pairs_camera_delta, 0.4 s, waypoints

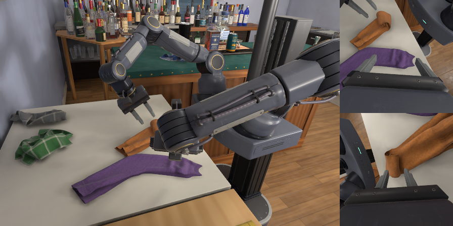R -91 17 865, 46 69 56, -84 54 2, 42. L 19 106 655, 2 32 95, 100 8 -5, 110. Base. Camera 1301, 4 -87 -49

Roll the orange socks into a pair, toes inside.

R: position x=+18 y=-14 z=-2 rotation rx=-5.0 ry=-9.3 rz=+12.2 grip=+6 | base forward=+0 left=+0 turn_left=+0.0
